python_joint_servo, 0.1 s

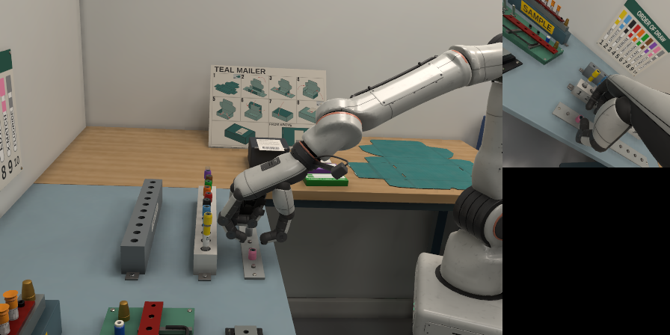R joints -37 -2 116 -29 31 21, 527 327 41, 7 2 -100, 92 39 8, 11, tips 25 43 155, 25 90 156, 9 62 106, -14 57 93, -30 56 85. Torso joints 337. Camera 268 1184 514, 29 -90 -33, -95 -32 6
arm.servo_j([-0.641, -0.039, 2.028, -0.508, 0.548, 0.366])
arm.gripper.move(0.011)
arm.move_thumb(0.025, 0.043, 0.155)
arm.move_index(0.025, 0.090, 0.156)
arm.move_middle(0.009, 0.062, 0.106)
arm.move_ring(-0.014, 0.057, 0.093)
arm.move_little(-0.030, 0.056, 0.085)
torso.move(0.337)

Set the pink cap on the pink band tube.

arm.servo_j([-0.641, -0.037, 2.038, -0.512, 0.532, 0.381])
arm.move_index(0.025, 0.089, 0.156)
arm.move_middle(0.009, 0.061, 0.105)
